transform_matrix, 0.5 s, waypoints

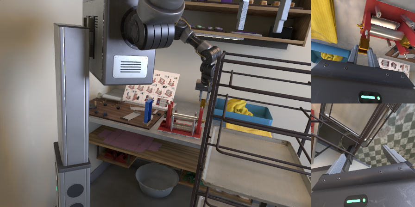R 301 -414 1450, 0 0 -100, 0 -100 0, 110. L 641 137 1046, 23 26 -94, -75 66 0, 27. Base. Camera -225 -862 1423, 46 83 -32, 89 -45 10
right matrix: 1.000 0.000 0.000 0.301 0.000 -1.000 0.000 -0.414 0.000 0.000 -1.000 1.450; gripper: 0.110
left matrix: -0.623 -0.748 0.229 0.641 -0.703 0.664 0.256 0.137 -0.343 -0.002 -0.939 1.046; gripper: 0.027
base: 0.000 0.000 0.000

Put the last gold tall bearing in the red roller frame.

right matrix: 1.000 0.000 0.000 0.300 0.000 -1.000 0.000 -0.414 0.000 0.000 -1.000 1.450
left matrix: -0.622 -0.748 0.230 0.640 -0.703 0.663 0.256 0.136 -0.344 -0.002 -0.939 1.016; gripper: 0.001
